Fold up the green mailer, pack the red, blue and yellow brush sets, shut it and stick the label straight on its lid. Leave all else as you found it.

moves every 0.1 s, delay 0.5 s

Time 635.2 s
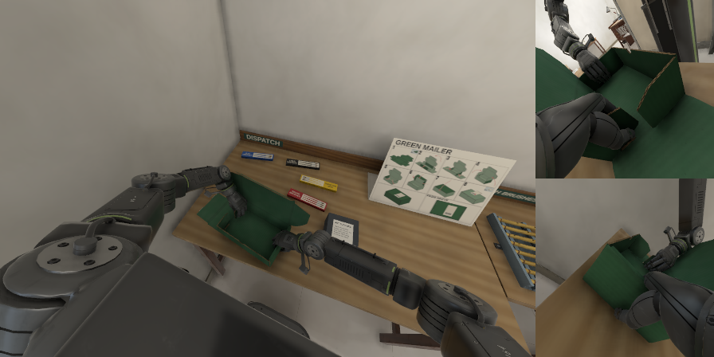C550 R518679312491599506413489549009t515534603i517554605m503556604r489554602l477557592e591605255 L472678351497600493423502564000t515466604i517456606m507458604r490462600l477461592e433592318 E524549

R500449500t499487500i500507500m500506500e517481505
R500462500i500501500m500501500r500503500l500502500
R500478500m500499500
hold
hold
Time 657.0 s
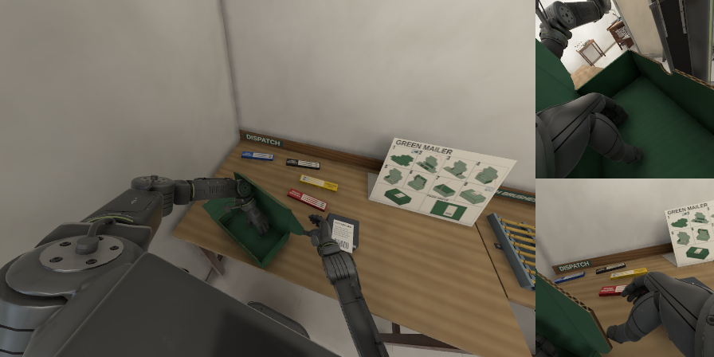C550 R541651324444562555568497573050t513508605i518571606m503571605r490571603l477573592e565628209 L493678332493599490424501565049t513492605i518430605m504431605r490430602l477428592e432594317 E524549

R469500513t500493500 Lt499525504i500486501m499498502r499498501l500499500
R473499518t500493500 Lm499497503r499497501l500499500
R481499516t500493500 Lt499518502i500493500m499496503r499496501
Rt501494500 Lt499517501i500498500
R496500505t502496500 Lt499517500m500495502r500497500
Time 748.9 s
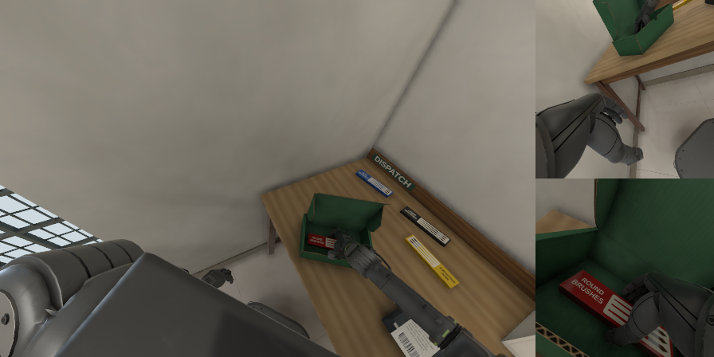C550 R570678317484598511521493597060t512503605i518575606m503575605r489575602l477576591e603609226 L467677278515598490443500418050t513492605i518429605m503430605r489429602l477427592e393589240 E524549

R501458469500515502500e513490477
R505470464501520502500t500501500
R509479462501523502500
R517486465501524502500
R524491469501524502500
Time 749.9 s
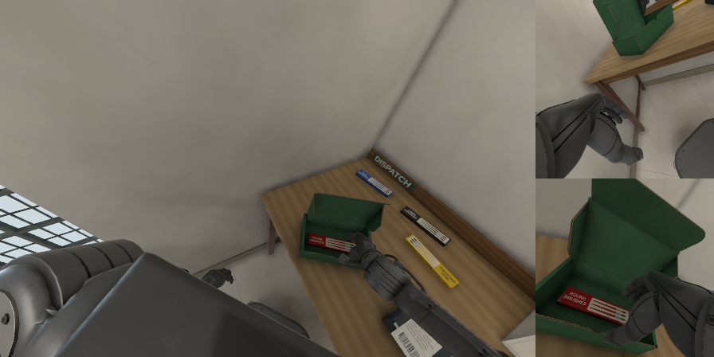C550 R573650300486598516549492587059t512503605i518575606m503575605r489575602l478576591e612602212 L467677278515598490443500418050t513492605i518429605m503430605r489429602l477427592e393588240 E524549

R568500515500512501500
R568499521500509500500
R567498524500507500500
R566497527
R565497529501503500500
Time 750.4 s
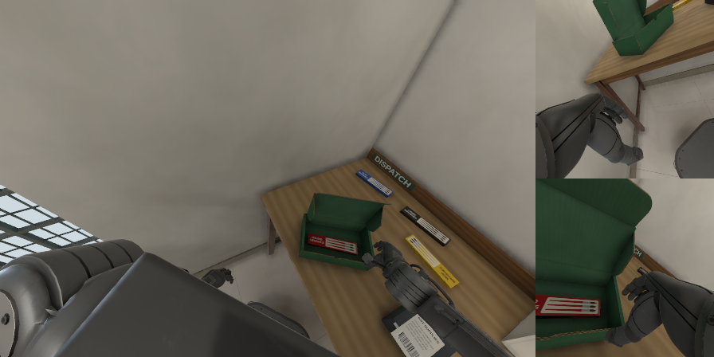C550 R592650296489597522572493569059t512503605i518575606m503575605r489575602l478576591e616597204 L467677278515598490443500418050t513492605i518429605m503430605r489429602l477427592e393589240 E524549

R564496531
R560496530e504495527
R543496522
R525497512
hold
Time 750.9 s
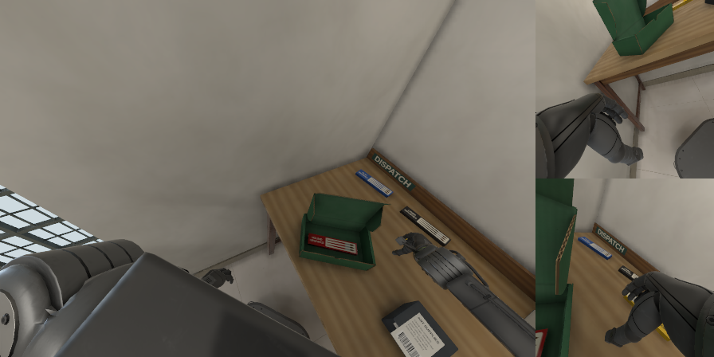C550 R619650304490597522579494561059t512503605i518575606m503575605r489575602l478576591e619592206 L467677278515598490443500418050t513492605i518429605m503430605r489429602l477427592e393589240 E524549

R502499501
hold
hold
hold
hold
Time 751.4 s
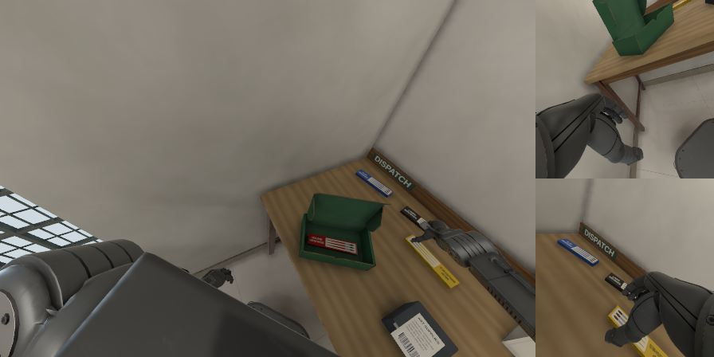C550 R638648313490597523580494560059t512503605i518575606m503575605r489575602l478576591e621590214 L467677278514598490443500418050t513492605i518429605m503430605r489429602l477427592e392588240 E524549

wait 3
R499499500 B503500501
B511500503
B522501507
B534501510
B544501513
R501503504 B551501515
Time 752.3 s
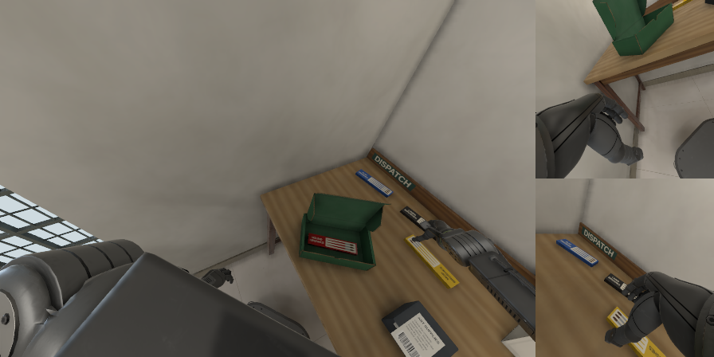C550 R638648313491597523580493560059t512503605i518575606m503575605r489575602l478576591e621590215 L467677278514598490443500418050t513492605i518429605m503430605r489429602l477427592e392588240 E524549

B555502517
B557502518
B557502518
B553502516
B547502514
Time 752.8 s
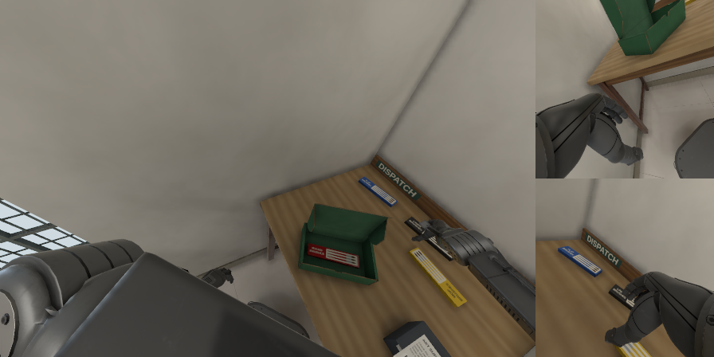C550 R638648314491597524580493560059t512503605i518575606m503575605r489575602l478576591e621590217 L468677279515598491443501418050t513492605i518429605m503430605r489429602l477427592e393589242 E524549

B540501512
B530501509
B518501506
B507500502
hold
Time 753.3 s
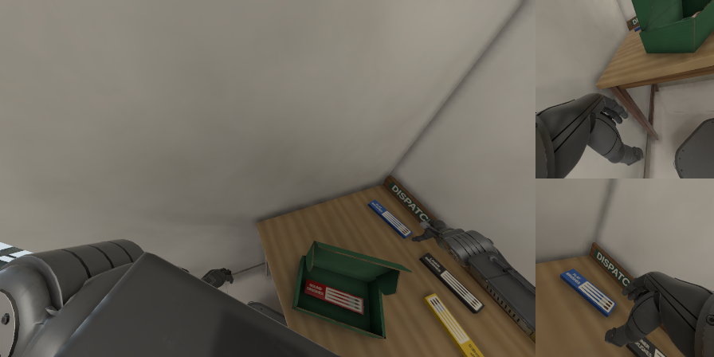C550 R638649313491597523580493560059t512503605i518575606m503575605r489575602l478576591e620590215 L467677277514598490443500418050t513492605i518429605m503430605r489429602l477427592e392588239 E524549

hold
hold
hold
hold
hold
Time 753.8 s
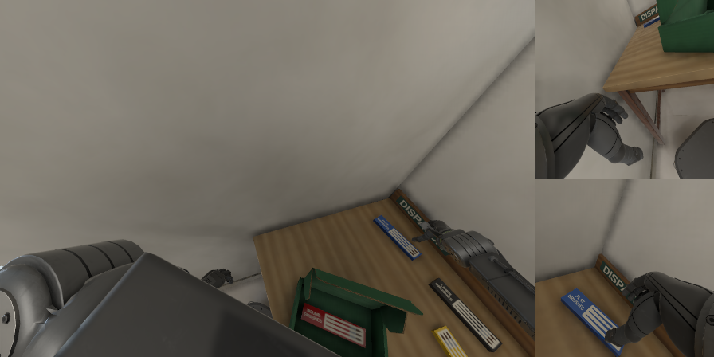C550 R638649312491597523580493560059t512503605i518575606m503575605r489575602l478576591e620590213 L467677277514598490443500418050t513492605i518429605m503430605r489429602l477427592e392588238 E524549

hold
hold
E492500
E470500
E439499
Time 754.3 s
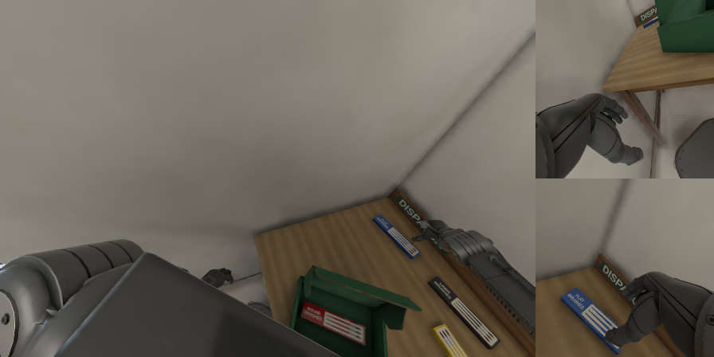C550 R638649313491597523580493560059t512503605i518575606m503575605r489575602l478576591e620590215 L467677278514598490443500418050t513492605i518429605m503430605r489429602l477427592e392588240 E524549

E406499
E378499
E359498
E351498
E355498
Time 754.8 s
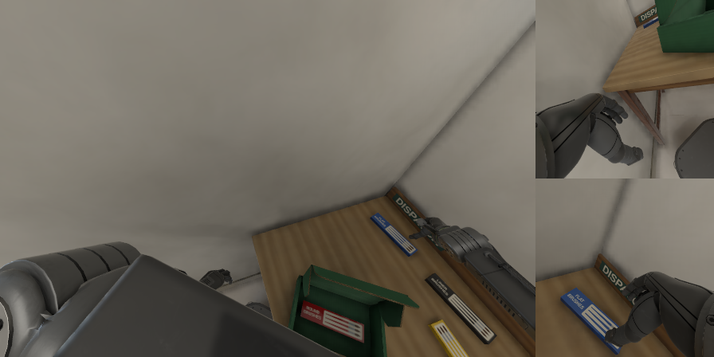C550 R635648318490597523578493563059t512503605i518575606m503575605r489575602l478576591e621590220 L466677276515598491446500416050t513492605i518429605m503430605r489429602l477427592e392588236 E521549

E371499
E397499
E430499
hold
hold
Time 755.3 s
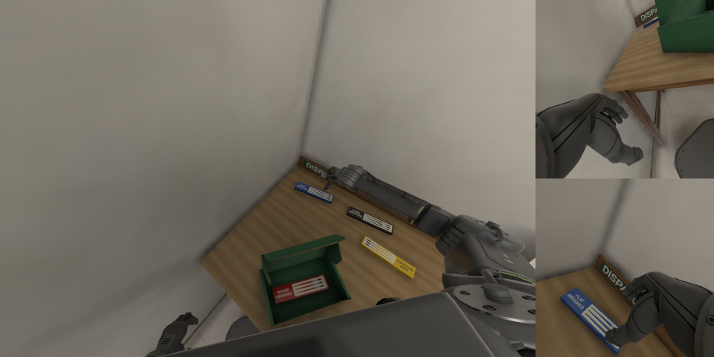C549 R558649379478597512525493596059t512503605i518575606m503575605r489575602l478576591e605590291 L446677245517598501507500400050t513492605i518429605m503430605r489429602l477427592e411589169 E485549

hold
hold
hold
hold
hold
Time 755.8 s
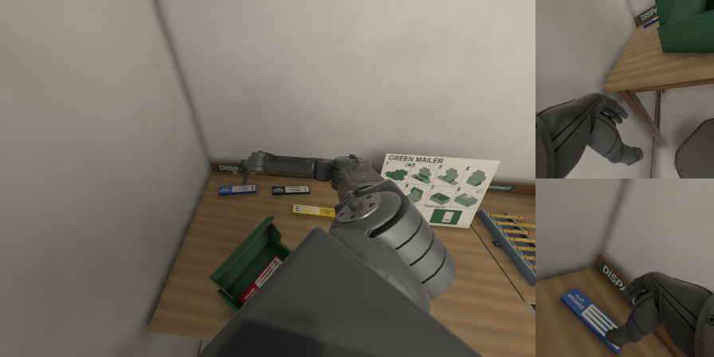C549 R476649386475597500473493596059t512503605i518575606m503575605r489575602l478576591e561590333 L447677214514598510556500417050t513492605i518429605m503430605r489429602l477427592e455589130 E455549

R488518503500506500500t500495500i500505500m501506500r500506500l499506498
R477537507500512500500
R470551509500515500500
R471555508501514500500m500502500
R480552504501510500500
R490546501
R497539499
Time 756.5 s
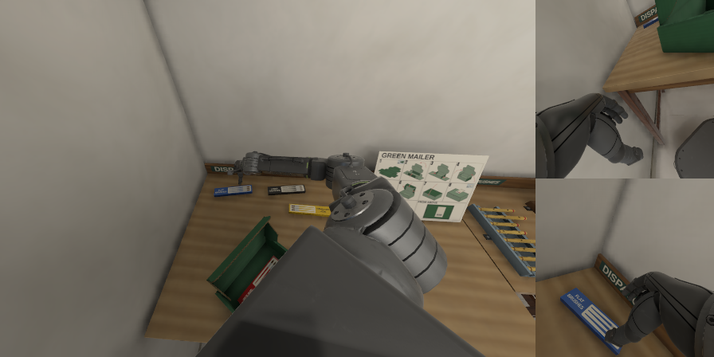C549 R472650385475597500473493596061t512503605i518576606m503576605r489576602l477577591e558591334 L447677212514598510558500418050t513492605i518429605m503430605r489429602l477427592e457589129 E454549

R500533498
R500522498
R500512499
hold
hold
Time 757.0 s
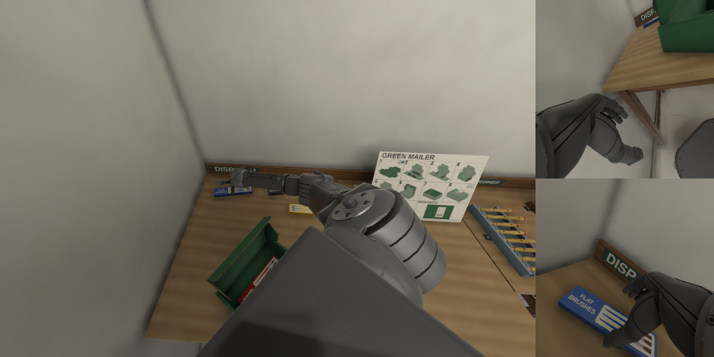C549 R463671389475597504488493599070t512498605i518580606m504581605r489581602l477581589e538604328 L448677212514598510558500418050t513492605i518429605m503430605r489429602l477427592e457589129 E454549

hold
hold
hold
hold
R501499500
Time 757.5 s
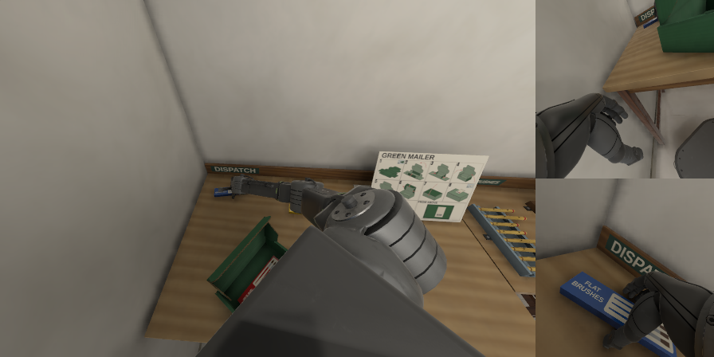C549 R463679389475597504489493599070t512498605i518580606m503581605r489581602l477581589e534606326 L448677212514598510558500418050t513492605i518429605m503430605r489429602l477427592e457589129 E454549

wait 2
Rt500505500i500497500m500495500r500495500l500495502
Rt500511500i500491500m500489500r500489500l500489502
Rt500511500i500491500m500488500r500489500l500488502
R501499499t500511500i500491500m500488500r500489500l500489500
Rt500510500i500491500r500490500l500496500
Rt500503500i500491500m500495500r500495500l500496500
Rt500500499i500501499m500499499r500497500l500498500
Rt500505499i500502499m500499499r500499500
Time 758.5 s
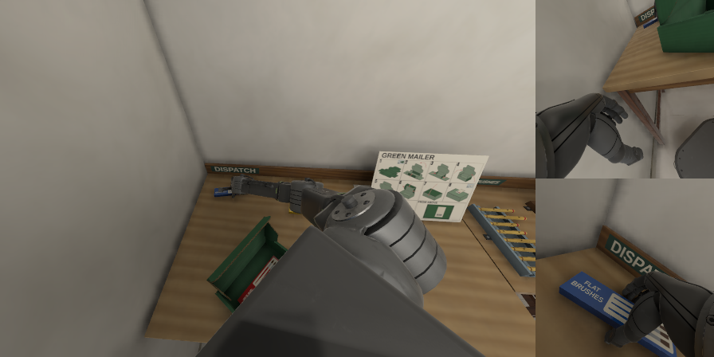C549 R463679389475597504489493599057t512505605i518574606m504574606r489574602l477573592e534606326 L447677212514598510558500418050t513492605i518429605m503430605r489429602l477427592e457589129 E454549

Rt501512498i500500499m500499499
Rt500512499i500497500m500498500r500499499
Rt500513499i500494500m500494500r501498499l500499500
Rt499511499i500493500m500493499l500497500
Rl500498500
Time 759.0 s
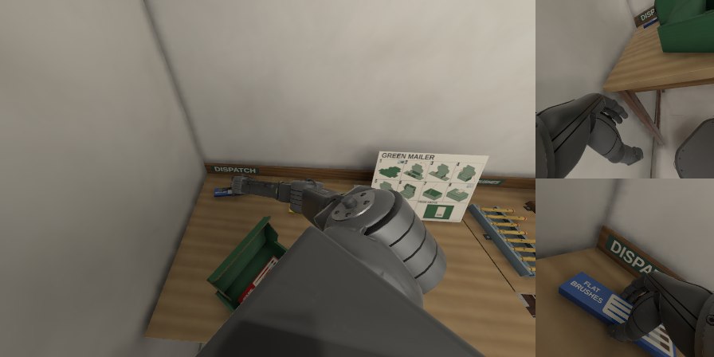C549 R463679389475597504489493599044t513510604i518566606m504565605r489565603l477565592e534606326 L447677212514598510558500418050t513492605i518429605m503430605r489429602l477427592e457589129 E454549

Rt499512498r500499500
Ri500495499
Rm500495499
hold
R501488499e507494506
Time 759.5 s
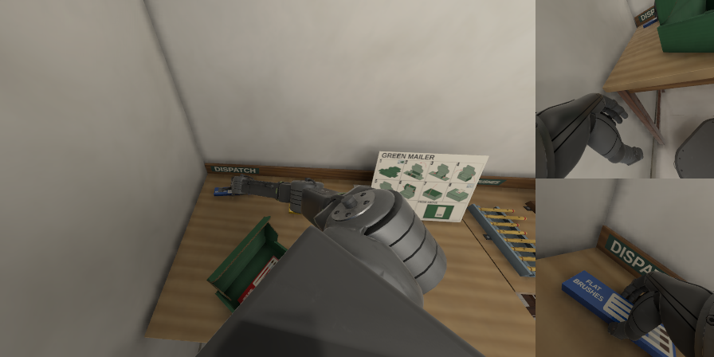C549 R463679389475597504489493599040t513513605i518566606m503565606r490565602l477564592e534606326 L447677212514598510558500418050t513492605i518429605m503430605r489429602l477427592e457589129 E454549

R501468500
R501450500
R501438499
R501445499
R500463499
Rt498513498l501499500
R500493499
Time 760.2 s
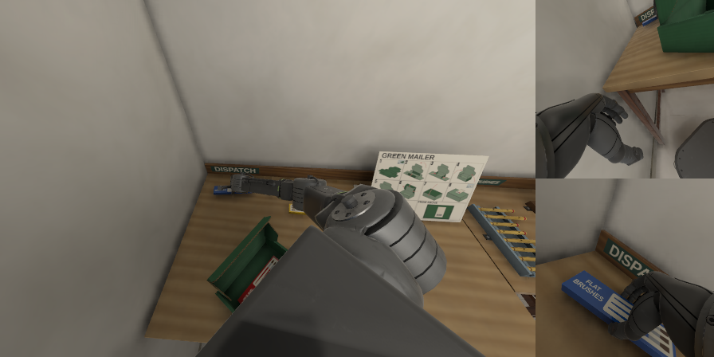C549 R463674389475597504489493599040t513513604i518566605m503565605r490565602l477564592e536605327 L448677212514598510558500418050t513492605i518429605m503430605r489429602l477427592e457589129 E454549

hold
hold
hold
B498499499
R501499499 B491495497
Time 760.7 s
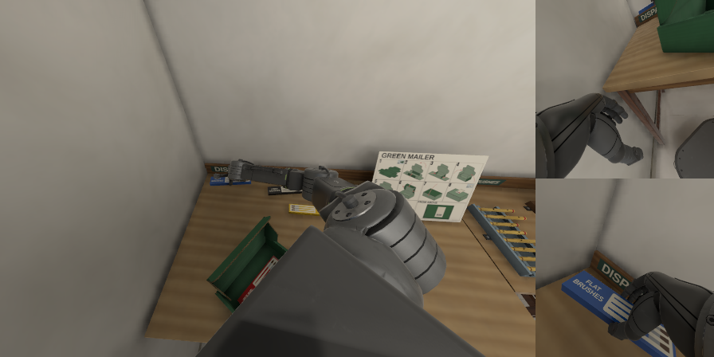C549 R463658389475597504489493599040t513513604i518566605m503565605r490565602l477564592e543600331 L447677212514598510558500418050t513492605i518429605m503430605r489429602l477427592e457589129 E454549

B481489494
B470484491
B462479489
B454475486
B449472484
B445470483
